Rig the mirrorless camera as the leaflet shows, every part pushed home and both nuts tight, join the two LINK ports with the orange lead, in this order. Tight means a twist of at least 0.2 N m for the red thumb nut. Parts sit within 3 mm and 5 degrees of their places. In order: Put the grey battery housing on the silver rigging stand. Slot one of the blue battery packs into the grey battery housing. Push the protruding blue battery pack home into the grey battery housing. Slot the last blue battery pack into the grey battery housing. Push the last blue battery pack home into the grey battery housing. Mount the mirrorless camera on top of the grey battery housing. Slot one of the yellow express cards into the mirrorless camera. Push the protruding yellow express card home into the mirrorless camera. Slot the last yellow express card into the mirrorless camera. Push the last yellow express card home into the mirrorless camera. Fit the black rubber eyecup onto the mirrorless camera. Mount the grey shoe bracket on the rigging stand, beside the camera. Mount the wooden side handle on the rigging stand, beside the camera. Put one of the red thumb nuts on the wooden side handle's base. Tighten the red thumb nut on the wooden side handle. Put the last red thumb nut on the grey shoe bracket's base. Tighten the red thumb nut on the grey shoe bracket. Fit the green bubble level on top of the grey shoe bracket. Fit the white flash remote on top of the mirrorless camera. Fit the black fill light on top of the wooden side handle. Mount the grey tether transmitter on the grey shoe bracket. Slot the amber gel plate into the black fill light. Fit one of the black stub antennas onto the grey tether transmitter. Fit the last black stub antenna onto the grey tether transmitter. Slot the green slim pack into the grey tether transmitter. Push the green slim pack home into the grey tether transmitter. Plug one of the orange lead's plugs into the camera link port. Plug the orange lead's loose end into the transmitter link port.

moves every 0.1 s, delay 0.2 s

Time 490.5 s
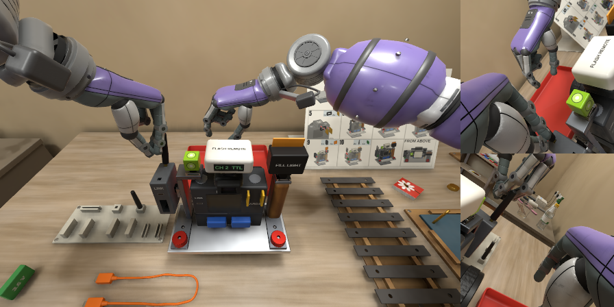C539 R495559343470595503405469508022t515521624i515572625m506543574r490540566e587529294 L468546315500600499451499413000t515459624i523450625m507450625r490459561e393533272 E500540

L497503500
L499505499
L500507499
L500507499
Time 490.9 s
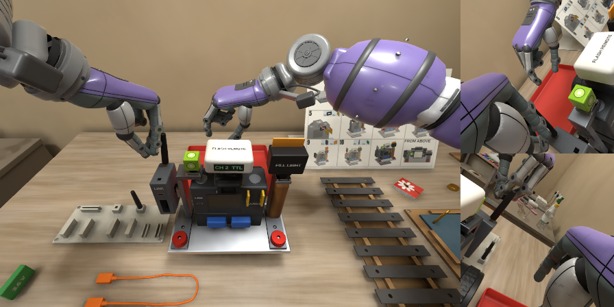C539 R495559343470595503405469508022t515521624i515572625m506543574r490540566e587529294 L467547315500600499451499413000t515459624i523450625m507450625r490459561e392533271 E500540

hold
hold
hold
L499500500
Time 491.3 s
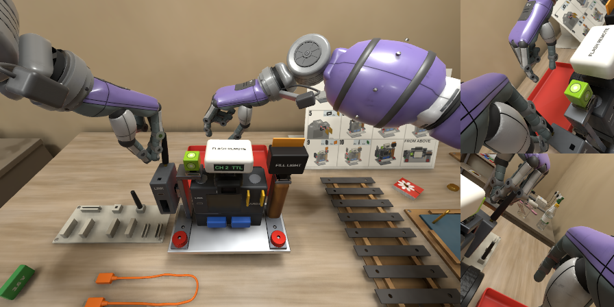C539 R495559343470595503405469508022t515521624i515572625m506543574r490540566e587529294 L467549315500600499451499413000t515459624i523450625m507450625r490459561e391534270 E500540

L498500500
L497501500
L496500500
L496500500
L497500500
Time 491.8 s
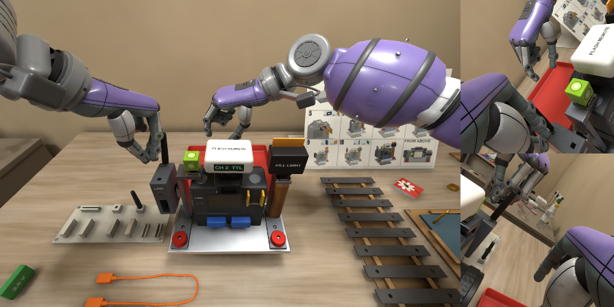C539 R495559343470595503405469508022t515521624i515572625m506543574r490540566e587529294 L466549315500600499451499413000t515459624i523450625m507450625r490459561e391534269 E500540

L498503500
L499504499
L500506499
L500506499
